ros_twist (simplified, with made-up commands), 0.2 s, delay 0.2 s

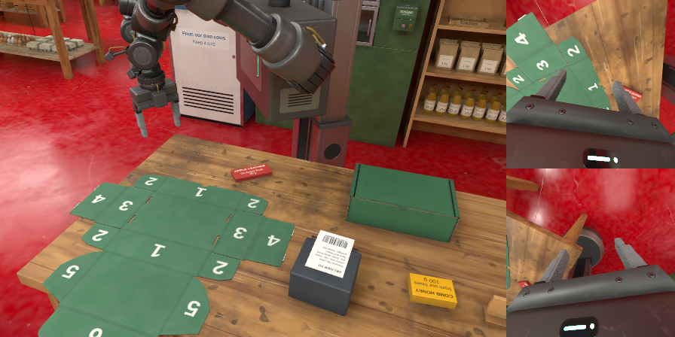R 452 -210 141, -1 4 -100, 8 -100 -5, 85. L 422 108 170, -5 -1 -100, -95 -29 5, 85. Base. Camera 458 1074 665, -25 -79 -56, -96 29 1

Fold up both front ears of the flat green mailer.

right_twist: {linear: {x: 0.001, y: 0.003, z: 0.003}, angular: {x: 0.00, y: 0.00, z: 0.00}}
right_gripper: {position: 0.085}
left_twist: {linear: {x: 0.000, y: 0.000, z: 0.000}, angular: {x: 0.00, y: 0.00, z: 0.00}}
left_gripper: {position: 0.085}
cmd_vel: {linear: {x: -0.001, y: 0.000}, angular: {z: 0.32}}
